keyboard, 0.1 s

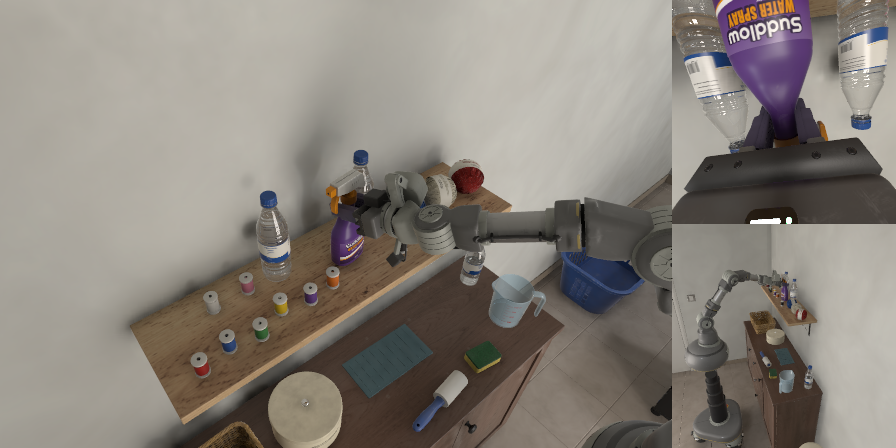R 16 631 737, -71 29 64, -67 1 -74, 32. Camera 2111, 0 68 73, 100 0 0

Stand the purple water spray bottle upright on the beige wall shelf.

> f3 x32
